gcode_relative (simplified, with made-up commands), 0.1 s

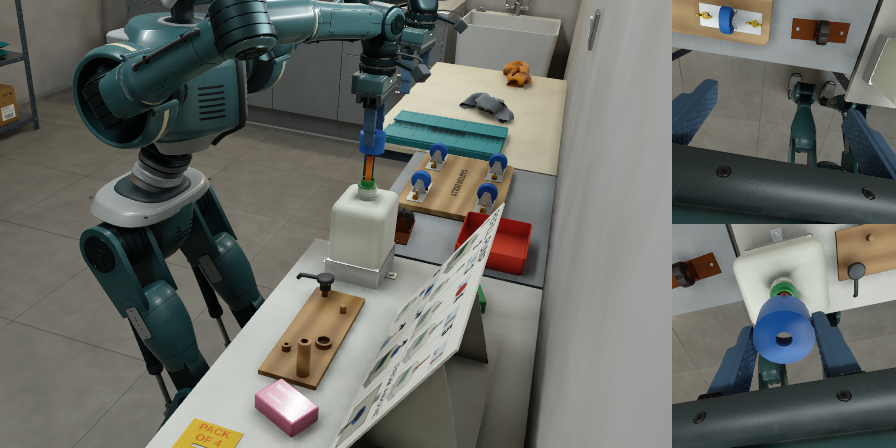R 431 22 296, 1 0 -100, 8 -100 0, 48. L 418 307 332, 0 0 -100, 0 -100 0, 110. Base. Camera 811 -1091 707, -33 83 -46, 91 40 7

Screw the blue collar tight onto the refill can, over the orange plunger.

T1 G91 G1 X0.0 Y-0.1 Z-8.0 A0.0 B0.0 C0.0 S43.3
